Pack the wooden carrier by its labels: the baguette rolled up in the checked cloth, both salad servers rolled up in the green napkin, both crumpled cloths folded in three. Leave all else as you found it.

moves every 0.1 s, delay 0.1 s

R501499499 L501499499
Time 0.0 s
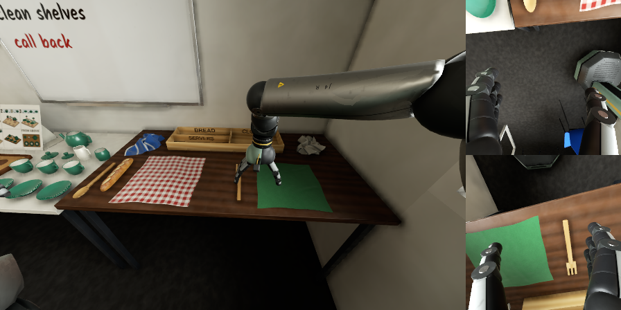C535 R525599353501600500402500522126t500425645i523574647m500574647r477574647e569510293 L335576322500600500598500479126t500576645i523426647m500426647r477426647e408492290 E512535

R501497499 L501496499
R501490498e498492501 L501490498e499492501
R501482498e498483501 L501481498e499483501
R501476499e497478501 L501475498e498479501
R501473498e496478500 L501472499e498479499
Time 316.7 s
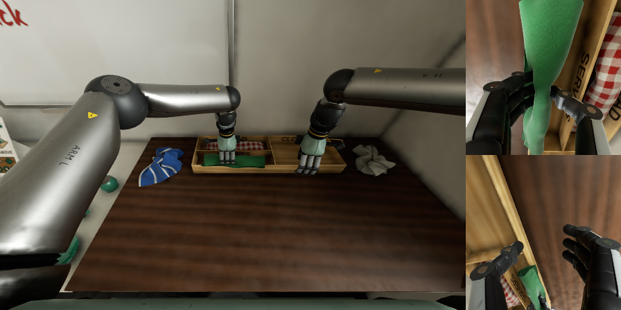C546 R570616350500600500484500401060t500460645i523538646m500538647r477537647e615522294 L496632374500600503500497600017t500517643i523483646m500482646r477482646e447537319 E500546

L500506511
L500506508
L499507506
L499508504
L498507503
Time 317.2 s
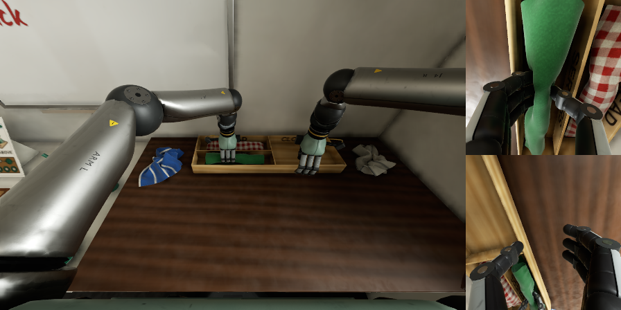C546 R570616350499600500484500401060t500460645i523538646m500538647r477537647e615522294 L497637380500600503500497600017t500517643i523483646m500482646r477482646e454542320 E500546

L498506502
L499506501
L499505501
L499504500
L499504500
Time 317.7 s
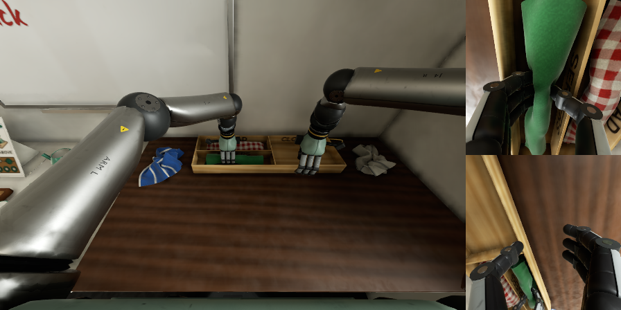C546 R570616350499600500484500401060t500460645i523538646m500538647r477537647e615522294 L497641381500600503500497600017t500517643i523483646m500482646r477482646e455545320 E500546

L499503500
hold
hold
hold
hold
hold
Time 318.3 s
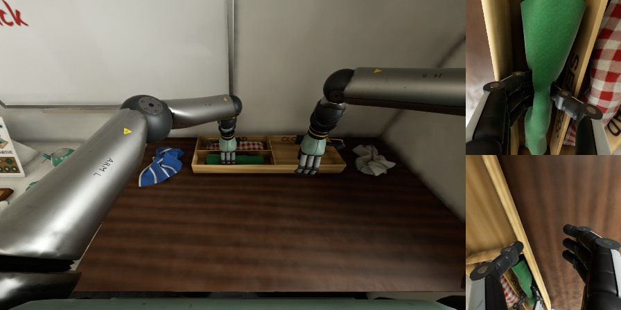C546 R570616350499600500484500401060t500460645i523538646m500538647r477537647e615522295 L497642382500600504500496600017t500517643i523483646m500482646r477482646e456546320 E500546

L499502498
L499504497
L498505497
L498506498
L498506498
L498507498
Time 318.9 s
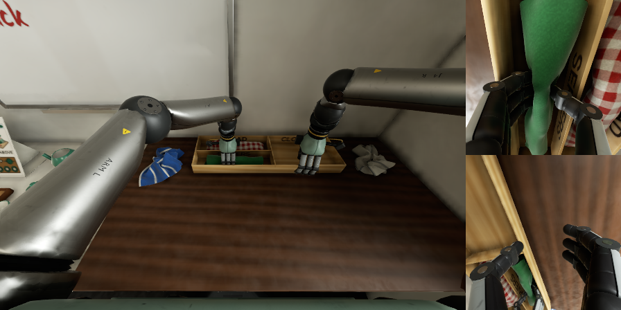C546 R570616350499600500484500401060t500460645i523538646m500538647r477537647e614522295 L497643382501600505500495600017t500516643i523483646m500482646r477482646e455546320 E500546

L498507498
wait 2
Lt500493498i500504499m500505499r500505498
Lt500498500i500501500m500502500r500502499
Lt500504501i500497500m500498500r500498500
Lt500506502i500497500m500497500r500498500
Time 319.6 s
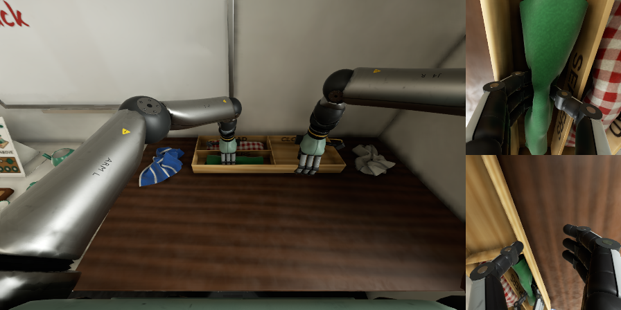C546 R570616350499600500484500401060t500460645i523538646m500538647r477537647e614522295 L497643382501600505500495600017t500516643i523482646m500482647r477482646e455546321 E500546

Lt500508502i500496500r500497500
Lt500509502m500497500
Lt500511502i500495501m500496500r500497500
Lt500512502
Lt500513503i500494501m500495500r500496500
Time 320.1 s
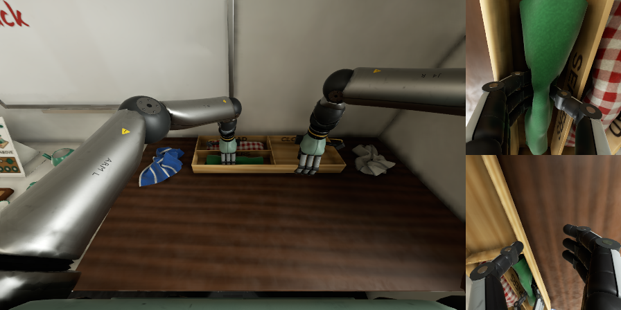C546 R570616350499600500484500401060t500460645i523538646m500538647r477537647e614522295 L497643382501600506500494600017t500516643i523482646m500481646r477481646e455546321 E500546

Lt500515503i500494501
Lt500516503i500493501r500495500
Lt500517503i500492501m500494501
Lt500520503i500490501m500492501r500492501
Lt500523503i500488501m500490501r500490501
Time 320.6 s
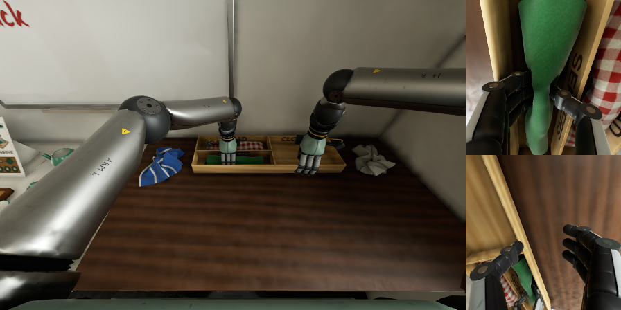C546 R570616350499600500484500401060t500460645i523538646m500538647r477537647e614522295 L497643382501600506500494600017t500516643i523482646m500482646r477481646e455546321 E500546

Lt500525503i500487501m500489501
Lt500527503i500486501m500488501r500489501
Lt500529503i500485502m500487501r500488501
Lt500530503i500484502m500486501r500487501
Lt500532502i500483502m500485501r500486501
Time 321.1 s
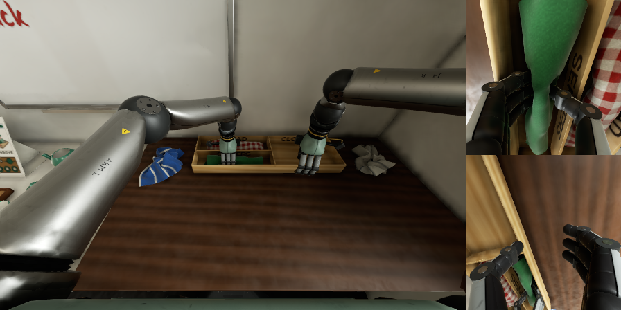C546 R570616350499600500484500401060t500460645i523538646m500538647r477537647e614522295 L497643382501600506500494600017t500516643i523482646m500481646r477481646e455546321 E500546

Lt500534502i500482501m500484501r500485501
Lt500535502i500481501m500483501r500484501
Lt500536502i500480501
Lm500482501r500483501
Lt500537502i500479501m500481501r500482501
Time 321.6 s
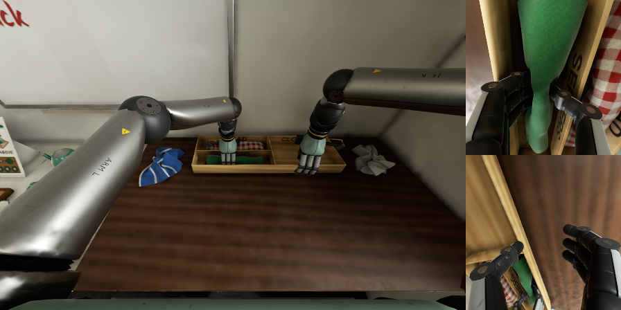C546 R570616350499600500484500401060t500460645i523538646m500538647r477537647e614522295 L497643382501600506500494600017t500516643i523481646m500481646r477481646e455546321 E500546

Li500478501m500480501r500481501
Lt500537502i500478501m500480501
Lt500537502i500478501r500482501
Lm500481501r500482502
Lt500537502i500479501
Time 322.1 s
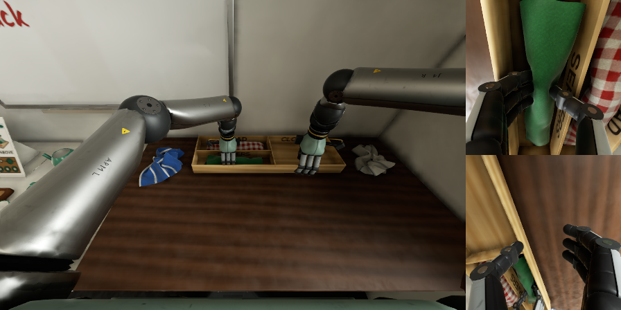C546 R570616350499600500484500401060t500460645i523538646m500538647r477537647e614522295 L497642383501600506500494600023t500518643i523478646m500477646r477477646e455546321 E500546

hold
L498510496t500540502i500477501m500480501r500481501
L498509496i500477501m500479501
L498506496i500476501
L497504496t500539501r500481500
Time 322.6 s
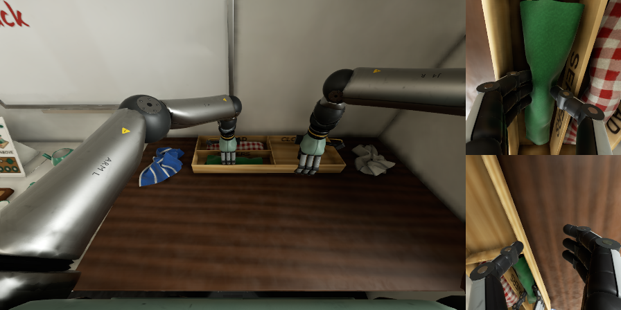C546 R570616350499600500484500401060t500460645i523538646m500538647r477537647e614522295 L497642383501600505500495600027t500520644i523475647m500475646r477475647e455546321 E500546

L497501496m500480500r500482500
L498499496t500542499i500474499m500476499r500479499
L498497496i500473499m500475499r500477499
L498494495i500473498m500475499r500477499
L498494495t500536500i500479499m500481500r500483500
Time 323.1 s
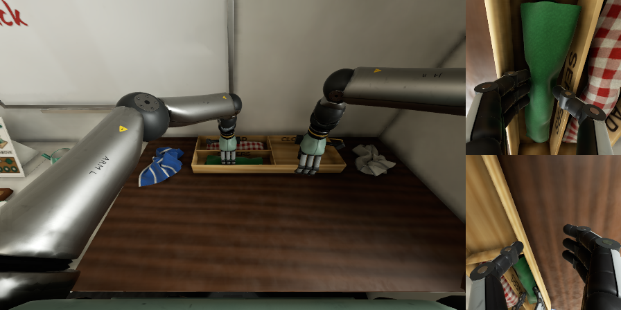C546 R570616350499600500484500401060t500460645i523538646m500538647r477537647e614522294 L497640382501600505500495600036t500525645i523470647m500470646r477470647e454544320 E500546

L498492496t500540499i500476498m500478499r500480499
L498494497t500538497i500478498m500481499r500483499
L498492499t500536496i500479498m500481499
L497488498t500536496i500480498m500482499r500484499
L494485497t500517499i500489499m500491499r500492499
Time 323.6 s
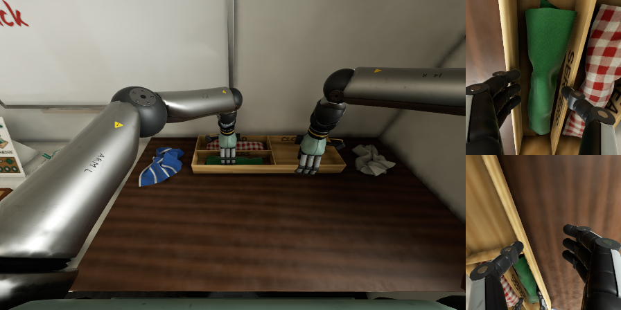C546 R570616350499600500484500401060t500460645i523538646m500538647r477537647e614522295 L497634381500600504500496600081t500551645i523451646m500452646r477452646e454540320 E500546

L490478493t500481501i500510501m500509501r500508501
L484472491t500467501i500519502m500517501r500515501
L479468488t500491501i500505501m500504501r500504501
L475465487t500498500i500502500m500501500r500502500
L479472489t500502500i500501500m500501500r500503500
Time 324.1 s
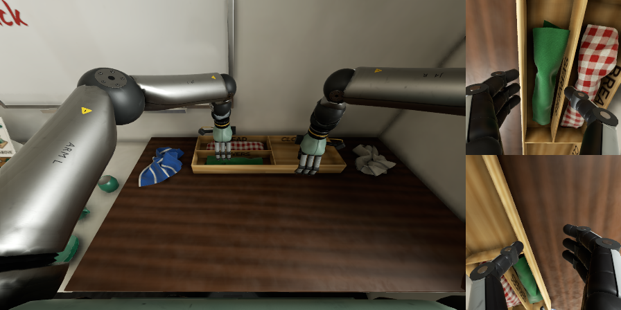C546 R570615350499600500484500401060t500460645i523538646m500538647r477537647e615522294 L491623378500600504500496600065t500540645i523457646m500457647r477457646e444532318 E500546

L490487494t500498500i500505500m500505500r500505500
Lt500495500i500506500r500505500
Lt500498500i500505500m500505500r500504500
Lt500498500i500501500m500501500r500501500
Lt500493499i500503500m500504500r500504500
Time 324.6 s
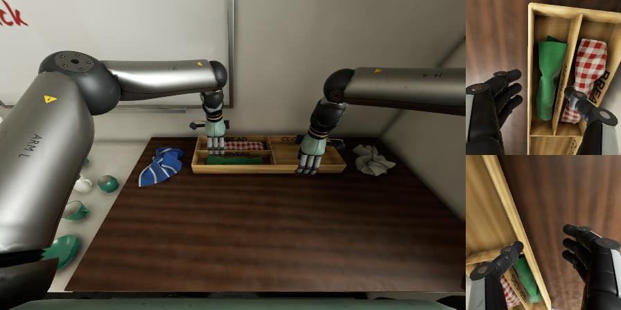C546 R570616350499600500484500401060t500460645i523538646m500538647r477537647e615522294 L486616375500600504500496600064t500541645i523460646m500460647r477461646e438527317 E500546

Lt500500499i500500501m500501500r500501500
L498499498t500495500i500503500m500503500r500503500
Lt500501500i500501500m500501500r500499500
hold
Lr500499500
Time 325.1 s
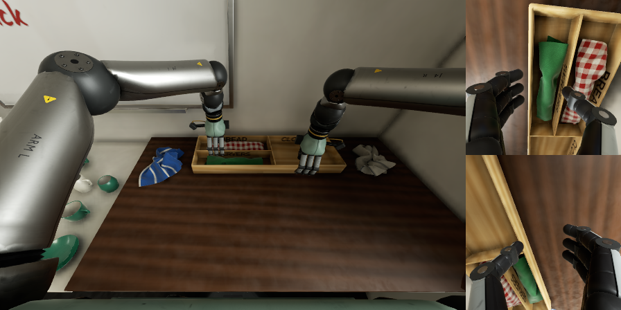C546 R570616350499600500484500401060t500460645i523538646m500538647r477537647e615522294 L486615375500600503500497600059t500539645i523462646m500462647r477462646e438527317 E500546

hold
L496500498
L480500496500499500500
L463501495499496500500e473497496
L454501494499495500500
L453501494500495500500
L455501494500495500500
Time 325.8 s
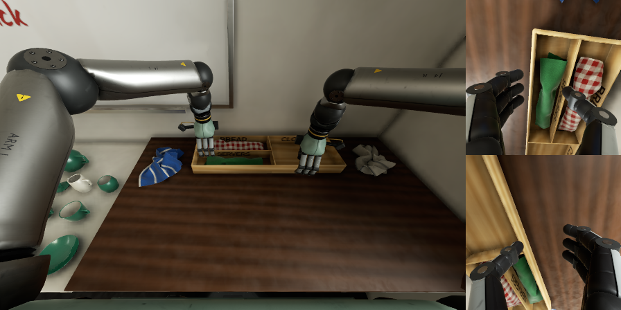C546 R570616350499600500484500401060t500460645i523538646m500538647r477537647e615522294 L473616374500600503495497600059t500539645i523462646m500462647r477462646e427526315 E500546

L456501494499495500500
L455501494499496500500
L454501494499496500500
L455501493499495500500
L455501493499495500500
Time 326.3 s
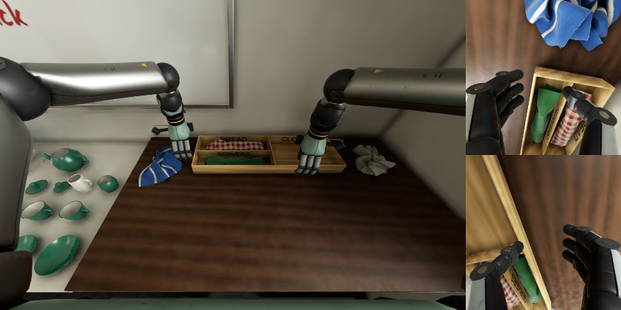C546 R570616350499600500484500401060t500460645i523538646m500538647r477537647e615522294 L449617371500600502487498599059t500539645i523462646m500462647r477462646e409526309 E500546

L456501494499495500500
L456501494499495500500e481501489
L456501494500495500500e482499488
L459500494500496500500
L475500496
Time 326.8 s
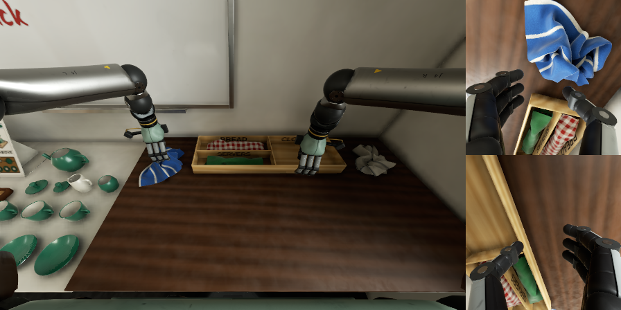C546 R570616350500600500484500401060t500460645i523538646m500538647r477537647e615522294 L422618368501600500476500597059t500539645i523462646m500462647r477462646e393527301 E500546

L491500498500499501500
hold
hold
hold
hold
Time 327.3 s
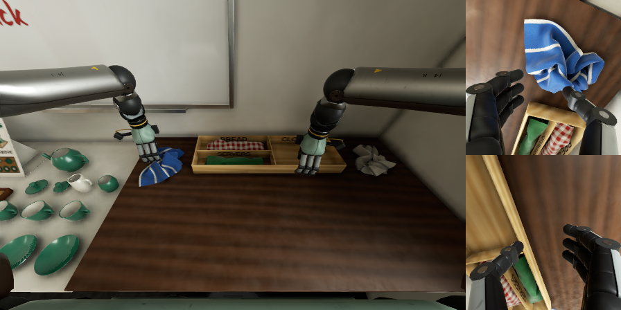C546 R570615350500600500484500401060t500460645i523538646m500538647r477537647e615522294 L418618368500600500475500597059t500539645i523462646m500462647r477462646e392527300 E500546

L501498499
hold
hold
hold
L492510495t500498500i500501500m500501500r500501500
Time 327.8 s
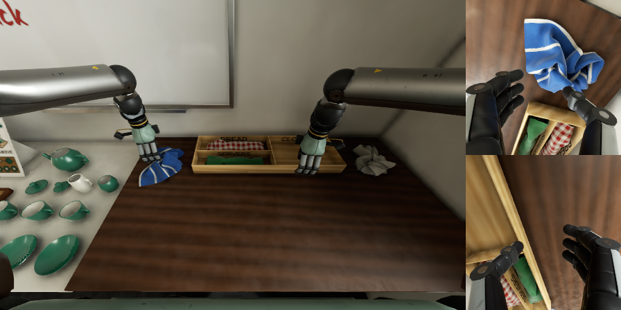C546 R570615350500600500484500401060t500460645i523538646m500538647r477537647e615522294 L418618368500600500475500597059t500539645i523462646m500462647r477462646e393527300 E500546

L483520491t500495500i500503500m500503500r500503500
L478524489t500499500i500501500m500501500r500501500
L478523489i500501500r500501500
L478524488
L480523490
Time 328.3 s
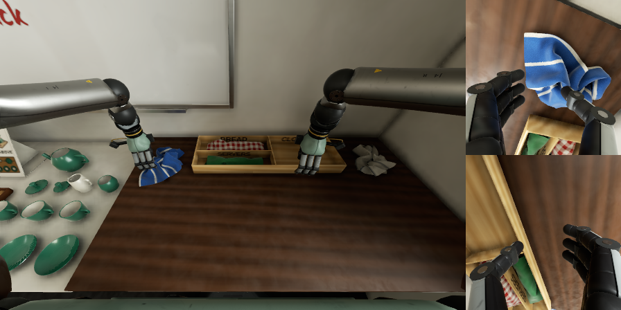C546 R570615350500600500484500401060t500460645i523538646m500538647r477537647e615522294 L410628364500600500475500597055t500537645i523464647m500464647r477463646e387532297 E500546

L480524489
L481522490
L488513493
hold
L500498499
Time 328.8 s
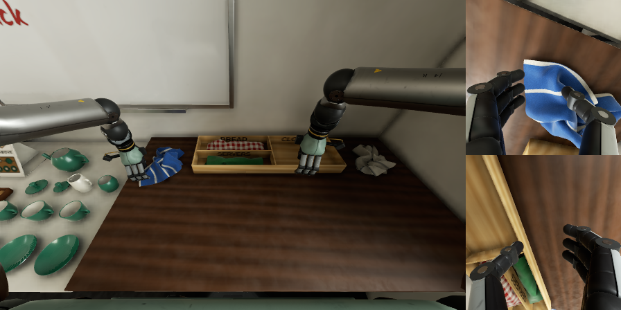C546 R570615350500600500484500401060t500460645i523538646m500538647r477537647e615522294 L400639360500600500475500597056t500538645i523464647m500464647r477463646e381538294 E500546

hold
hold
hold
L499507499
L498514500e501514504
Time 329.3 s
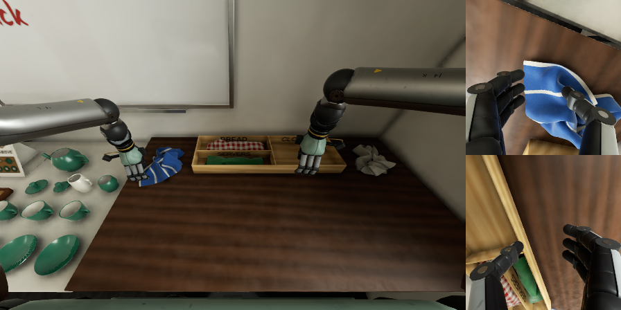C546 R570615350500600500484500401060t500460645i523538646m500538647r477537647e615522294 L400639360500600500475500597056t500538645i523464647m500464647r477463646e381538293 E500546

L498516500e501519505
L498514500
L499511499
L499509499
L500506499
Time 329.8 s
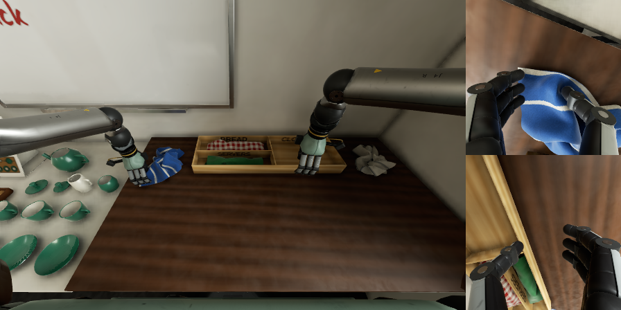C546 R570616350500600500484500401060t500460645i523538646m500538647r477537647e615522294 L399647360500600500475500597056t500538645i523464647m500464647r477463646e381544295 E500546

L500504499
L500503499
L500503499
hold
L500504499
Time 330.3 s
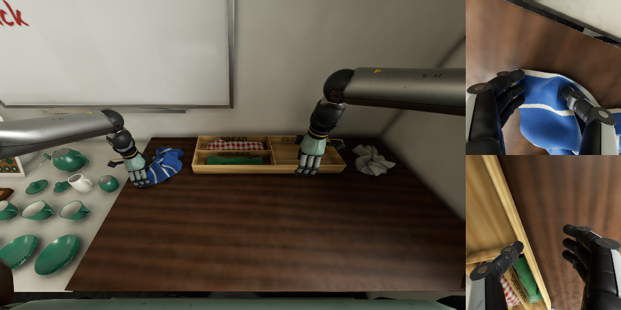C546 R570616350500600500484500401060t500460645i523538646m500538647r477537647e615522295 L399649361500600500475500597056t500538645i523464646m500463646r477463646e381545296 E500546

hold
hold
L500503499
L500502500t500494500i500503500m500503500r500503500
L500502501t500487498i500506499m500506499r500506499
L499503501t500483497i500509499m500509499r500509499
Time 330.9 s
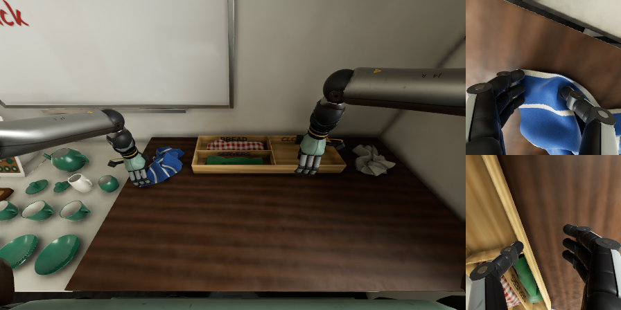C546 R570616350500600500484500401060t500460645i523538646m500538647r477537647e615522295 L399649361500600499475501597054t500536645i523464646m500464646r477464646e382545296 E500546

L499503501t500484496i500510499m500510499r500510499
L500502501t500487497i500509499m500510499r500510499
L500502501t500491498i500509500m500509500r500509500
L499502501t500493499i500507500m500507500r500507500
L499502501t500496500i500506500m500505500r500505500
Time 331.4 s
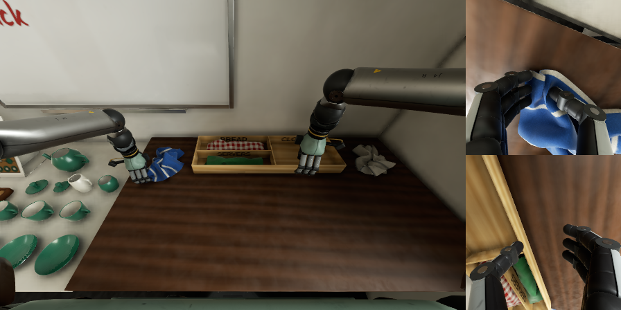C546 R570616350500600500484500401060t500460645i523538646m500538647r477537647e615522295 L399649362500600500475500597023t500517641i523476645m500476645r477476645e382545296 E500546

L499502501t500499501m500504500
Lt500502502i500502501m500502501r500502501
L499502501
L499502501
L499502501t500499500i500502500m500502500r500502500
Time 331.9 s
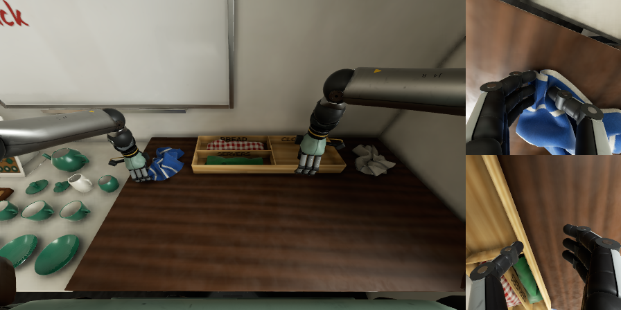C546 R570616350500600500484500401060t500460645i523538646m500538647r477537647e615522295 L398649363500600500475500597018t500516642i523481645m500480645r477480645e383546297 E500546

L499502501t500495499i500504500m500504500r500504500
L499502501t500493498i500505499m500505499r500505499
L499502501t500491497i500505499m500506499r500506499
R500499499 L499502501t500491497i500505499m500506499r500506499
Li500504499
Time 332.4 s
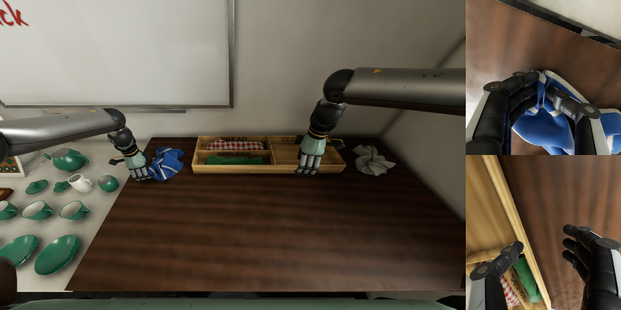C546 R570616350500600500484500401060t500460645i523538646m500538647r477537647e615522295 L398650364500600500475500597010t500511641i523485645m500483645r477485645e383546298 E500546

L499502501t500493498i500504500m500507499r500504500
L499502501t500493498i500503500
L499502501i500503500m500508499r500503500
Lt500493497m500509498r500503499
L499503501i500502499m500510498r500503499
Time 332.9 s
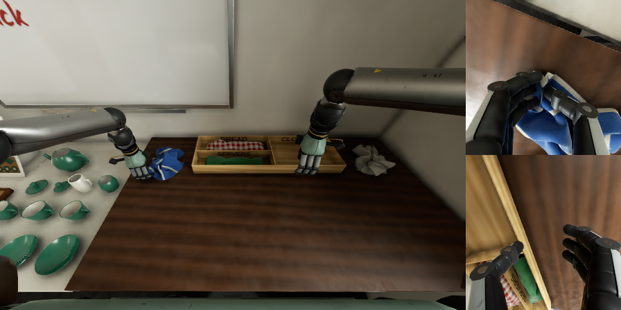C546 R570615350500600500484500401060t500460645i523538646m500538647r477537647e615522295 L398649365500600500475500597009t500509641i523490644m500482646r477489645e384546298 E500546

L499503501t500493497i500502499r500503499
L499501501t500495499i500502500m500507499r500503500
hold
L500502500i500502500r500502500
Lt500494498i500503500m500508499r500503500
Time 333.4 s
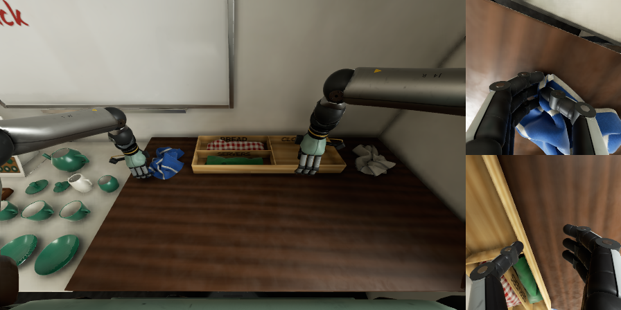C546 R570616350500600500484500401060t500460645i523538646m500538647r477537647e615522295 L397649366500600500475500597001t500506641i523492644m500487645r477492644e385546299 E500546

Lm500508498r500503499
Lt500493497i500503499
Lm500509498r500503499
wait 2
L500497499
L501491499
L502484499t500492497i500502500m500509497r500503499
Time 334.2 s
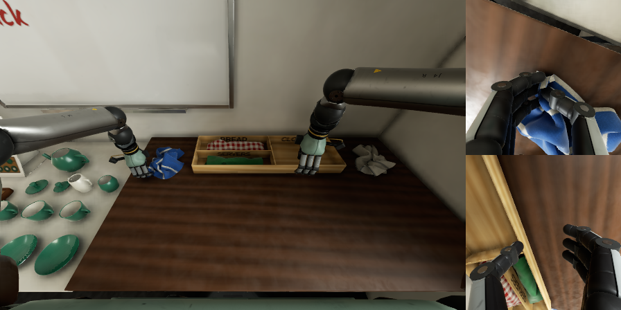C546 R570616350500600500484500401060t500460645i523538646m500538647r477537647e615522295 L397649366500600500475500597001t500506641i523494644m500487646r477493644e385546299 E500546

L504479498
L505476496501501500500
L506472496502502500500t500491496i500503499m500510497r500503499
L506468496502502500500
L507465496502502500500
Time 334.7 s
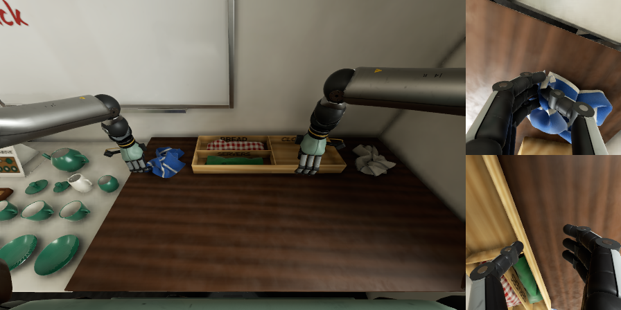C546 R570615350500600500484500401060t500460645i523538646m500538647r477537647e615522294 L400636365500600502477498597001t500505642i523495644m500487647r477494644e382540296 E500546

L509461495502502500500m500511496r500503499
L510459494502502500500e499481493
L511458493502502500500e501478493
L512459493502503500500r500503499e503474493
L512460493502503500500e504475493
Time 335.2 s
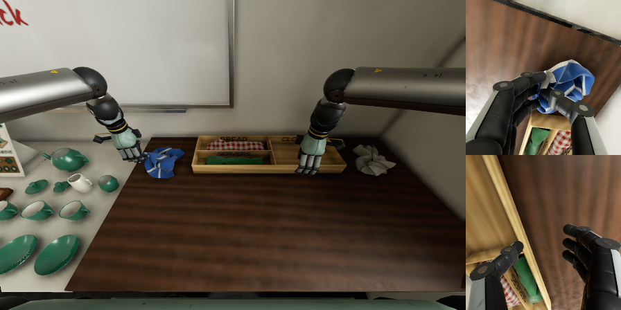C546 R570615350500600500484500401060t500460645i523538646m500538647r477537647e615522294 L405615363500600507481493598001t500505642i523496644m500487647r477494644e380530290 E500546

L513461493502502500500e505476493
L514463491502502500500e505477492
L515463490503502500500e505474489
L516464488503502500500e505475488
L517465487503503500500e505479489
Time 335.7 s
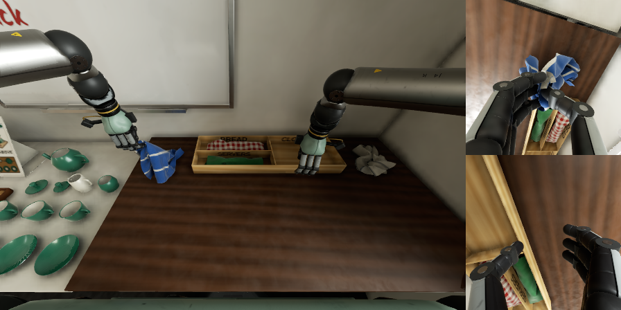C546 R570616350500600500484500401060t500460645i523538646m500538647r477537647e615522294 L412595358500599512485488598001t500505642i523496644m500487647r477495644e381517283 E500546

L518465486503503500500e507478489
L519465486503502500500e508477488
L520467486503502500500
L521468486503502500500e508481490
L521471486503502501500e511478489
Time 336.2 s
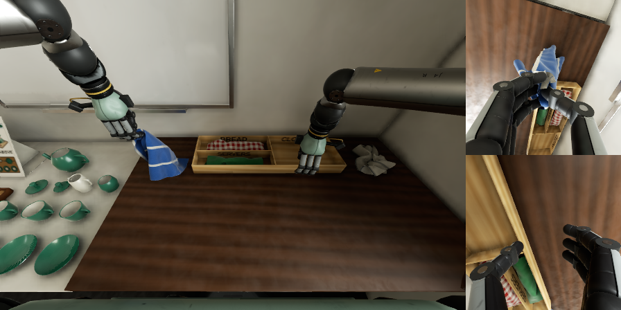C546 R570615350500600500484500401060t500460645i523538646m500538647r477537647e615522295 L422576352500598518490482598001t500505642i523496644m500487647r477495644e383505276 E500546

L521473487502503501500e511482491
L521474489502503500500e510486494
L522476490502504500500
L522479491502504501500
L523480491502504501500
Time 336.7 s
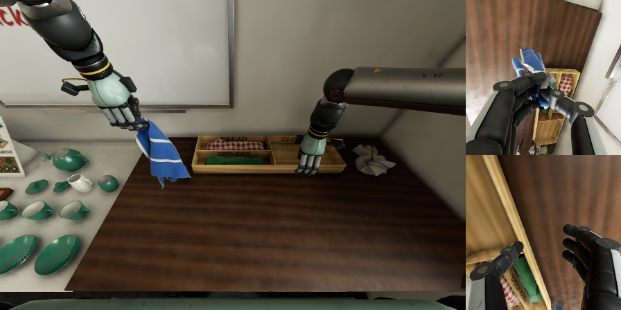C546 R570615350500600500484500401060t500460645i523538646m500538647r477537647e615522295 L433563346500597523495478597001t500505642i523496644m500487647r477495644e387496270 E500546

L524481491503504500500
L523483492503503500500
L513490495501502500500
hold
L500500499
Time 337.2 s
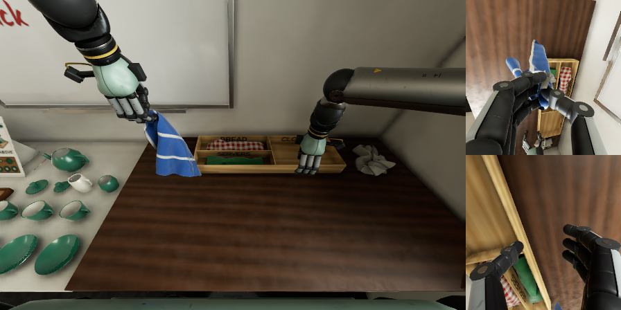C546 R570615350500600500484500401060t500460645i523538646m500538647r477537647e615522295 L443555343500597526501474597001t500505642i523496644m500487647r477495644e392491269 E500546

hold
hold
hold
hold
hold
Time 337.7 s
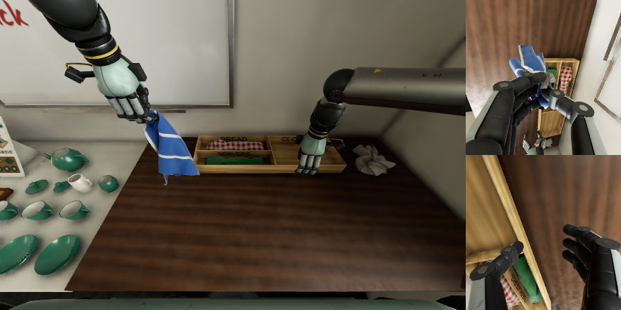C546 R570615350500600500484500401060t500460645i523538646m500538647r477537647e615522295 L443555343501597526501474597001t500505642i523496644m500487647r477495644e392491269 E500546

hold
hold
hold
hold
hold
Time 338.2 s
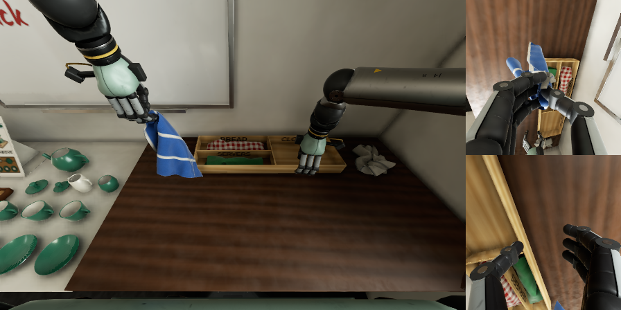C546 R570615350500600500484500401060t500460645i523538646m500538647r477537647e615522295 L443555343501597526501474597001t500505642i523496644m500487647r477495644e392491269 E500546

hold
hold
hold
hold
hold
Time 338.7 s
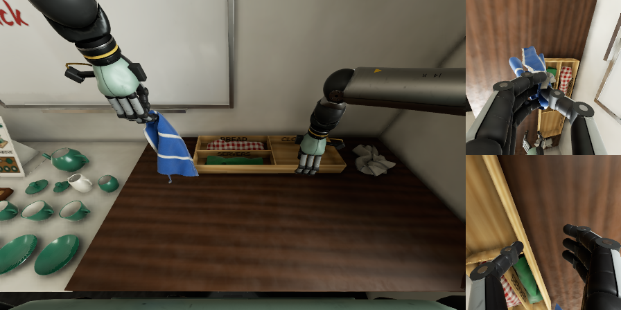C546 R570615350500600500484500401060t500460645i523538646m500538647r477537647e615522295 L443555343501597526501474597001t500505642i523496644m500487647r477495644e392491269 E500546

hold
hold
hold
hold
hold
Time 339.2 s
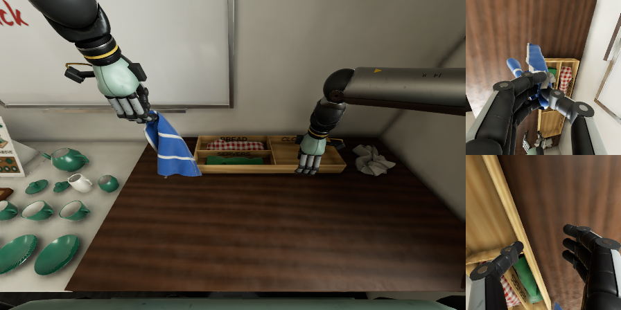C546 R570615350500600500484500401060t500460645i523538646m500538647r477537647e615522295 L443555343501597526501474597001t500505642i523496644m500487647r477495644e392491269 E500546

hold
hold
hold
hold
hold
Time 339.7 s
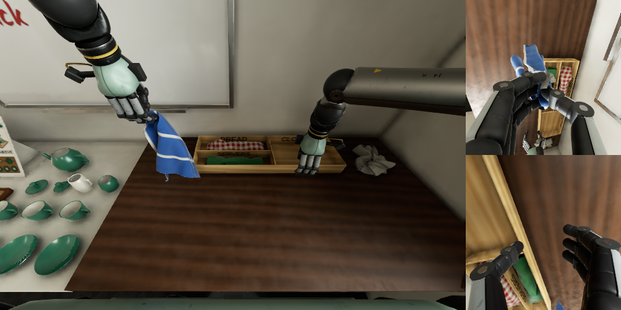C546 R570615350500600500484500401060t500460645i523538646m500538647r477537647e615522295 L443555343501597526501474597001t500505642i523496644m500487647r477495644e392491269 E500546

hold
hold
hold
hold
hold
